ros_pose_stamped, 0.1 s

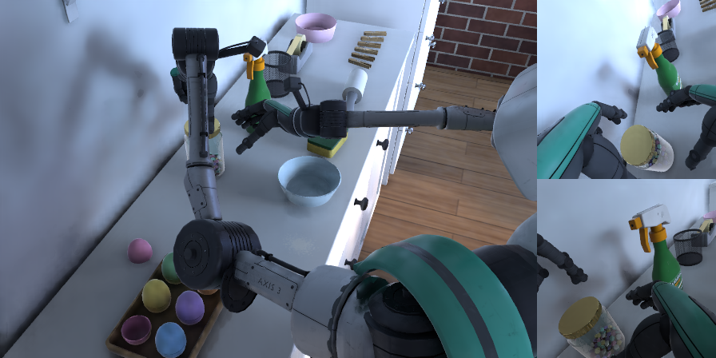R 699 177 897, 26 80 -55, 95 -30 1, 96, tips 15 -8 124, 21 103 125, 4 102 125, -12 102 122, -28 102 103. L 697 247 972, 0 0 -100, -99 17 0, 96, tips 15 12 123, 23 -106 124, 6 -105 126, -10 -41 80, -21 -39 84. Camera -112 463 1529, 68 -30 -67, -40 -92 0
right_pose: {position: {x: 0.6986, y: 0.1769, z: 0.8970}, orientation: {x: -0.708, y: -0.522, z: -0.386, w: 0.279}}
right_gripper: {position: 0.0957}
right_thumb: {thumb_x: 0.0149, thumb_y: -0.0084, thumb_z: 0.1241}
right_index: {index_x: 0.0213, index_y: 0.1025, index_z: 0.1253}
right_middle: {middle_x: 0.0038, middle_y: 0.1020, middle_z: 0.1253}
right_ring: {ring_x: -0.0125, ring_y: 0.1024, ring_z: 0.1217}
right_little: {little_x: -0.0278, little_y: 0.1020, little_z: 0.1035}
left_pose: {position: {x: 0.6971, y: 0.2468, z: 0.9723}, orientation: {x: -0.645, y: 0.765, z: 0.000, w: 0.001}}
left_gripper: {position: 0.0960}
left_thumb: {thumb_x: 0.0149, thumb_y: 0.0117, thumb_z: 0.1232}
left_index: {index_x: 0.0234, index_y: -0.1061, index_z: 0.1242}
left_middle: {middle_x: 0.0060, middle_y: -0.1052, middle_z: 0.1256}
left_ring: {ring_x: -0.0103, ring_y: -0.0408, ring_z: 0.0799}
left_little: {little_x: -0.0214, little_y: -0.0389, little_z: 0.0843}

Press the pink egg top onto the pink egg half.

right_pose: {position: {x: 0.6986, y: 0.1768, z: 0.8971}, orientation: {x: -0.708, y: -0.522, z: -0.386, w: 0.279}}
right_gripper: {position: 0.0952}
right_thumb: {thumb_x: 0.0152, thumb_y: -0.0078, thumb_z: 0.1244}
right_index: {index_x: 0.0209, index_y: 0.1020, index_z: 0.1253}
right_middle: {middle_x: 0.0039, middle_y: 0.1022, middle_z: 0.1253}
right_ring: {ring_x: -0.0124, ring_y: 0.1024, ring_z: 0.1217}
right_little: {little_x: -0.0277, little_y: 0.1026, little_z: 0.1035}
left_thumb: {thumb_x: 0.0150, thumb_y: 0.0120, thumb_z: 0.1233}
left_index: {index_x: 0.0235, index_y: -0.1060, index_z: 0.1244}
left_middle: {middle_x: 0.0061, middle_y: -0.1058, middle_z: 0.1255}
left_ring: {ring_x: -0.0100, ring_y: -0.0399, ring_z: 0.0701}
left_little: {little_x: -0.0216, little_y: -0.0393, little_z: 0.0633}
